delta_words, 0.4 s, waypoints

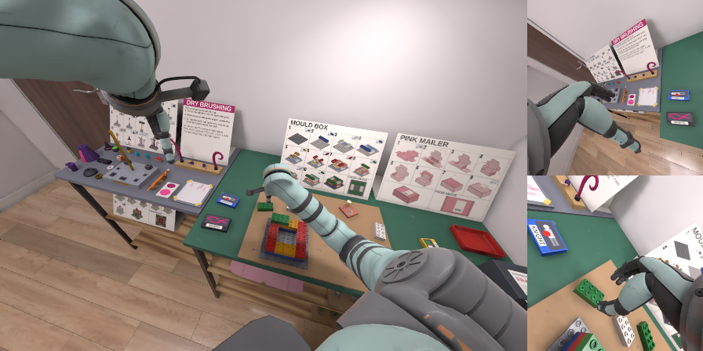R 44 502 439, 1 100 0, -1 0 100, 44, tips 13 11 104, 18 67 105, 3 67 105. L -186 202 301, 0 100 0, 52 0 -86, 81, tips 13 10 103, 18 -89 104, 3 -90 105. Base. Camera 599, 4 67 74, 100 -5 0

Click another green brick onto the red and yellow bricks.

R left 5 down 39 away 9 ccw 2 open 1t500500500i499500500m500500500 L right 0 B500500500
